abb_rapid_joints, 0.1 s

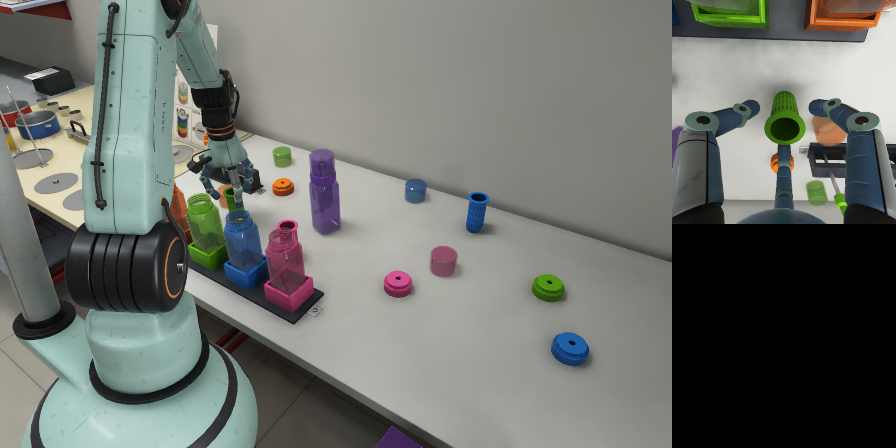R joints -34 24 111 -7 40 -23, 366 256 80, 0 0 -100, 48 88 0, 64, tips 0 -40 147, 35 20 147, -34 20 147. Torso joints 276. Base. Camera -244 -507 671, 64 49 -59, 58 -81 -5
MoveAbsJ [-33.9,23.7,110.6,-6.5,39.6,-22.7], vmax, fine, tool0;
g_MoveTo 63.5;
Set_thumb [0.0,-39.5,146.5];
Set_index [34.8,20.2,146.6];
Set_middle [-34.1,19.9,146.5];
Set_torso [275.8];
Set_base [0.0,0.0,0.0];

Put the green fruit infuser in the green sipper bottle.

g_MoveTo 40.5;
Set_thumb [0.0,-27.5,146.5];
Set_index [24.8,14.2,146.6];
Set_middle [-24.1,13.9,146.5];
